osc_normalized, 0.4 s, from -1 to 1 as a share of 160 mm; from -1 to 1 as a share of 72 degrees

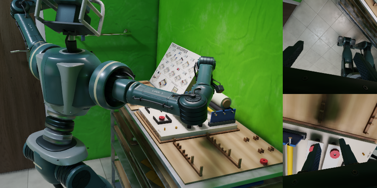R 352 -424 132, 0 0 -100, -100 5 0, 40. L 356 412 328, 0 0 -100, 0 -100 0, 110. Base. Camera -633 -933 640, 71 60 -37, 66 -75 3

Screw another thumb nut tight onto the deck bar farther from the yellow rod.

[0.004, -0.383, -0.086, -0.002, 0.000, 0.222, 0.28, 0.000, 0.000, 0.000, 0.000, 0.000, 0.000, -1.00, 0.000, 0.000, 0.000]
